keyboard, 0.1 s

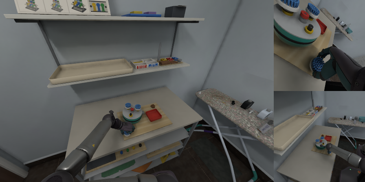R -71 701 454, 0 100 0, 93 0 37, 50, tips 15 12 125, 24 77 126, 6 76 126, -10 41 56, -22 41 51. Base. Camera 741, 0 57 82, 100 0 0

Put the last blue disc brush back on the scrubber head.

> r21 w3 x15 thumb 1 10 -3 index -1 -4 -1 middle 0 -4 -1 ring -1 2 0
